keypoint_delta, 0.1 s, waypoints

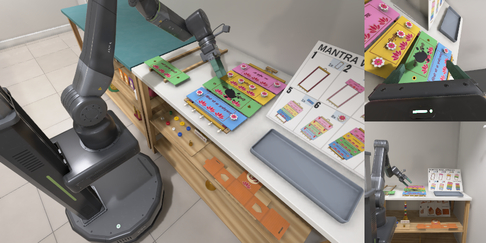R 168 457 663, 45 68 -58, -33 -48 -81, 110. Base. Camera 551, 1 75 66, 100 -1 0

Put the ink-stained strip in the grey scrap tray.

R525511467530478512465549519 B500500500
